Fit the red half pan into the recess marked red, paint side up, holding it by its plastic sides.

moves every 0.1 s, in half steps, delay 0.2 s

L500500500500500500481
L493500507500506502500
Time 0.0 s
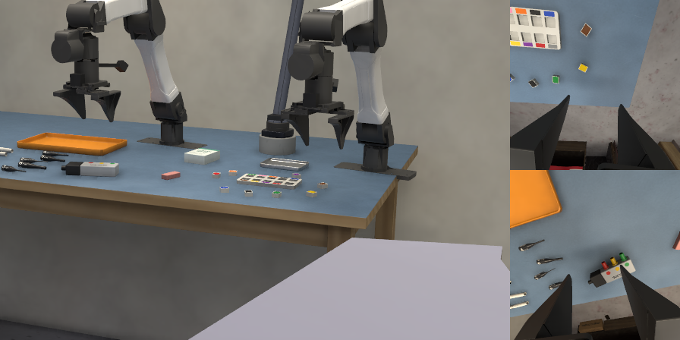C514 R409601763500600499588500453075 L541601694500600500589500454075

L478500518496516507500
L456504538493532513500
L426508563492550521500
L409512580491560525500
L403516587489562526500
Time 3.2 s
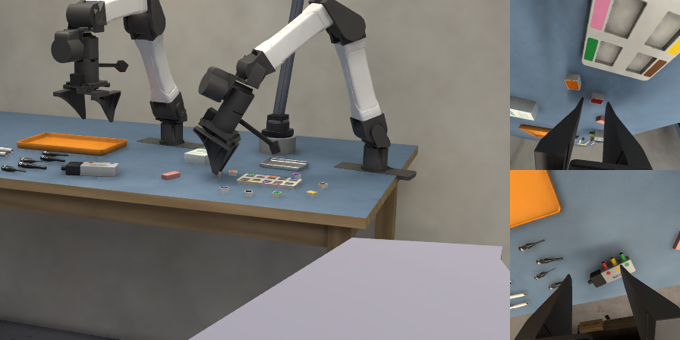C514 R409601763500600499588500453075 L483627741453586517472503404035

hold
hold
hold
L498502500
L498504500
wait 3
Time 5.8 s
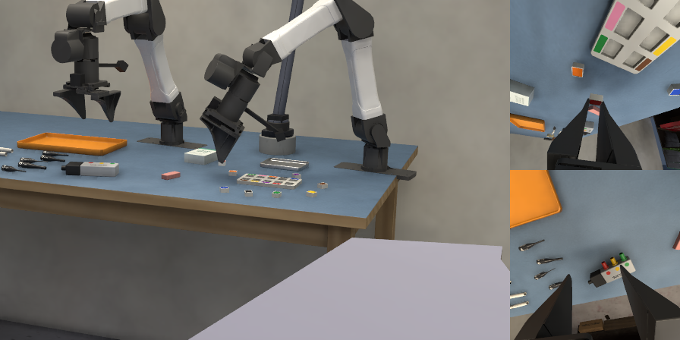C514 R409601763500600499588500453075 L487619738451587505494503400018

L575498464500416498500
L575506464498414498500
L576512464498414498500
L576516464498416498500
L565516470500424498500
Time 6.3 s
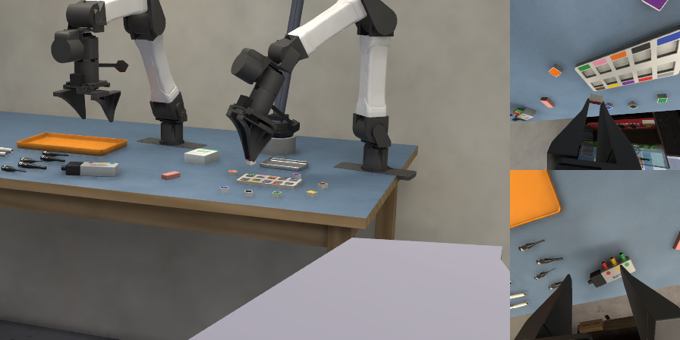C514 R409601763500600499588500453075 L504618730460588473559502419018

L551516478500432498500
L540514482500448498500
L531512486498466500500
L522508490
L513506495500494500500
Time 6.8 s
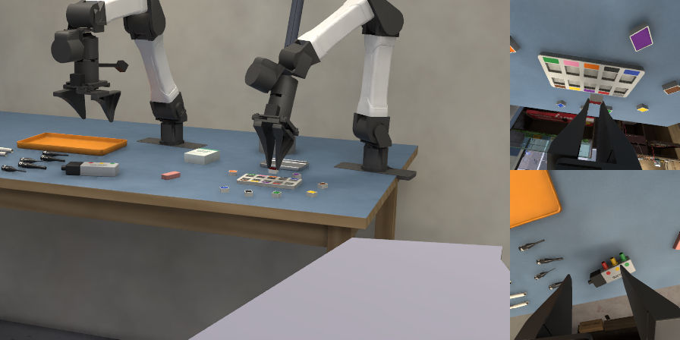C514 R409601763500600499588500453075 L517621723481588456592501462018

hold
hold
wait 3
L498502498491498504500
L496506497485498505500
L497508495480498506500
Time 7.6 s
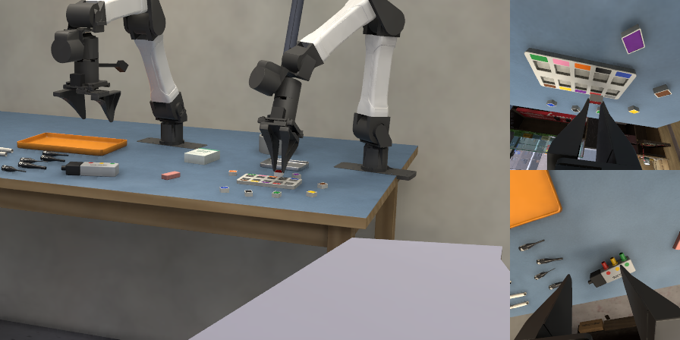C514 R409601763500600499588500453075 L519622723483588456593500464018

L497508495480498506500
L499510496
L499512496493498503500
hold
L500504498
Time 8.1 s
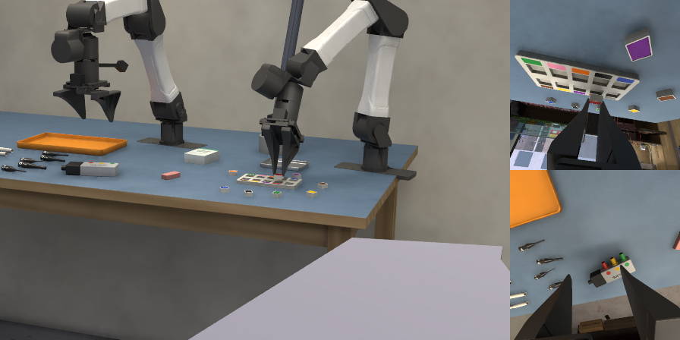C514 R409601763500600499588500453075 L519625722480581445594499465018

hold
hold
hold
L496504497498500500500
L497510495
L497512495
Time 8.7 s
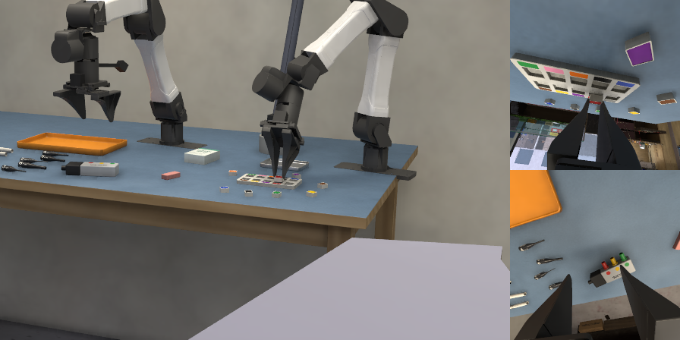C514 R409601763500600499588500453075 L519626722480581445594499465018

L500512498
L504512501500498500500
hold
hold
hold
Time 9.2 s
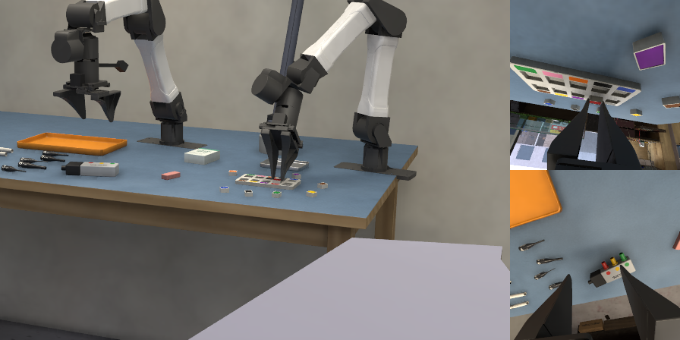C514 R409601763500600499588500453075 L518627721480580443594500466018

L502500502502500498510
L502498502
hold
hold
L500496502
L500490502
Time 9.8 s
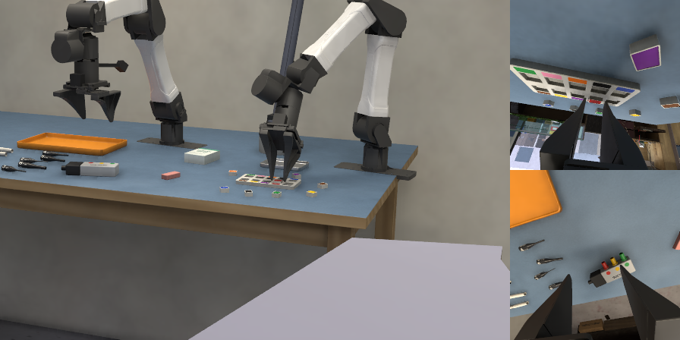C514 R409601763500600499588500453075 L518627721480580444594499466028

L502480502
L501470504
L505458507
L510448510
L519442516
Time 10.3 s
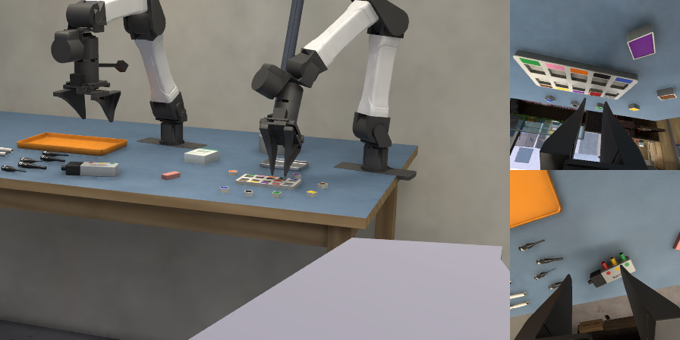C514 R409601763500600499588500453075 L519622721480580444594499466028

L524442521
L524454521
L523470517
L515484509
L507492504
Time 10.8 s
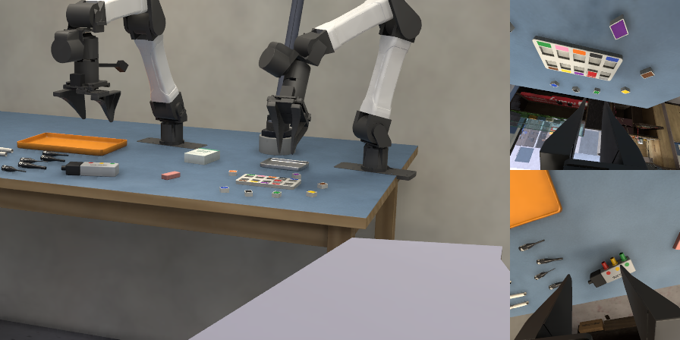C514 R409601763500600499588500453075 L523611725480581444594499465028

hold
hold
hold
hold
hold
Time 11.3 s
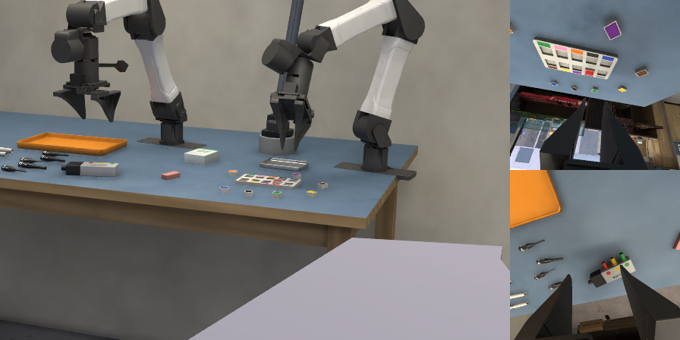C514 R409601763500600499588500453075 L524610726480581445594499465028

hold
hold
hold
hold
hold
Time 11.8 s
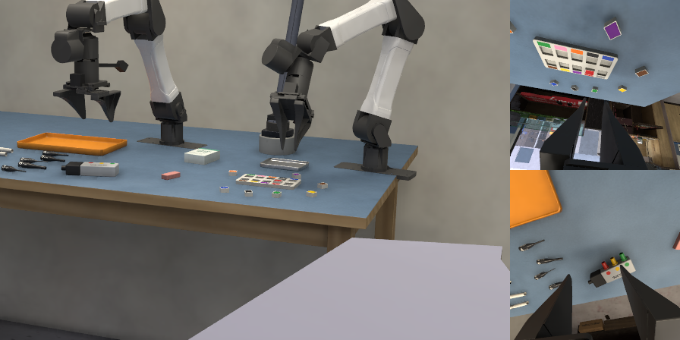C514 R409601763500600499588500453075 L524610726480581445594499465028

done
